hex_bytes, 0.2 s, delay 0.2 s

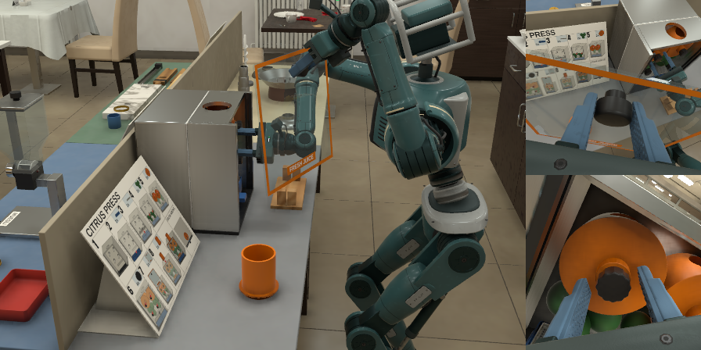R -91 668 1696, -99 0 13, 9 -67 73, 51. L 80 361 1345, -60 67 44, 59 1 81, 35. Base. Camera 1685, 0 41 91, 100 1 0

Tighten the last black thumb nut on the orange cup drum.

7B384E6B48187F07C888E800800800800800800FFF800800800
